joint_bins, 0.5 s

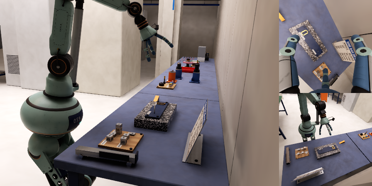R joints -21 -7 108 -6 39 82, 465 162 1192, 50 17 -85, 48 -87 12, 142, tips 0 -82 147, 71 41 147, -71 41 147. Torso joints 266. Base. Camera 732 -1111 1298, -26 93 -25, 96 28 4

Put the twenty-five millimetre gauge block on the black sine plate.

144 121 157 130 108 99 202 128 141 127 114 120 128 142 120 128 128 128 128 128
